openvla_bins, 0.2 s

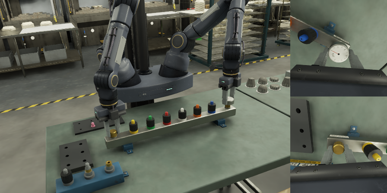R -128 142 985, 6 91 41, 86 -26 44, 30. L 385 14 1139, 7 91 42, 73 -33 60, 53. Base. Camera 1437, -7 -91 -41

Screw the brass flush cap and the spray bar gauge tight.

128 128 128 128 128 128 97 128 128 128 128 128 128 157 128 128 128
